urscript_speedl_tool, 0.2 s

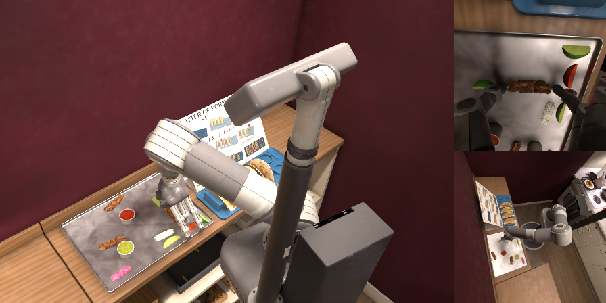R -134 1177 965, 1 100 -1, 67 -1 -74, 92, tips 0 -59 176, 30 125 157, 0 56 178, -30 124 157. Base. Camera 2083, 4 67 75, 100 -5 0

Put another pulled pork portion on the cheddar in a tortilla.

speedl(in_tool([0.000, 0.000, 0.000, 0.00, 0.00, 0.00]), a=5)
rq_move(131)
set_thumb([0.000, 0.000, 0.000])
set_index([0.000, 0.000, 0.000])
set_middle([0.000, -0.015, -0.001])
set_ring([0.000, 0.000, 0.000])
set_base([0.000, 0.000, 0.00])
